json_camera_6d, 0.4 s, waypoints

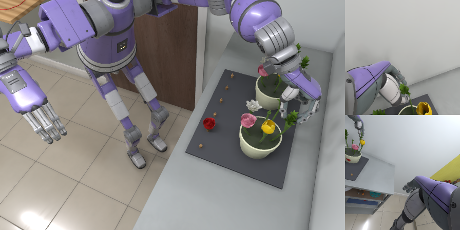R -293 6 599, 5 59 80, 65 59 -48, 96, tips 15 -12 123, 21 106 124, 4 106 125, -13 107 122. L 323 2 671, -3 76 65, -94 -23 24, 24, tips 15 -25 124, 23 -64 126, 3 -64 125, -10 -43 56. Base. Camera 1666, -5 -59 -80
{"right": {"position": [-0.293, 0.006, 0.599], "rotation": [0.756, -0.549, 0.356, 0.653, 0.589, -0.477], "gripper": 0.096, "thumb": [0.015, -0.012, 0.123], "index": [0.021, 0.106, 0.124], "middle": [0.004, 0.106, 0.125], "ring": [-0.013, 0.107, 0.122]}, "left": {"position": [0.323, 0.002, 0.671], "rotation": [-0.329, 0.603, -0.727, -0.944, -0.232, 0.235], "gripper": 0.024, "thumb": [0.015, -0.025, 0.124], "index": [0.023, -0.064, 0.126], "middle": [0.003, -0.064, 0.125], "ring": [-0.010, -0.043, 0.056]}, "base": [0.000, 0.000, 0.000]}

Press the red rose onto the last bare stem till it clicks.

{"right": {"position": [-0.293, 0.006, 0.599], "rotation": [0.756, -0.549, 0.356, 0.653, 0.589, -0.477], "gripper": 0.096, "thumb": [0.015, -0.012, 0.123], "index": [0.021, 0.106, 0.124], "middle": [0.004, 0.106, 0.125], "ring": [-0.013, 0.107, 0.122]}, "left": {"position": [0.315, -0.027, 0.637], "rotation": [-0.329, 0.604, -0.726, -0.944, -0.233, 0.234], "gripper": 0.034, "thumb": [0.015, -0.023, 0.124], "index": [0.024, -0.070, 0.126], "middle": [0.005, -0.068, 0.125], "ring": [-0.010, -0.042, 0.061]}, "base": [0.000, 0.000, 0.000]}
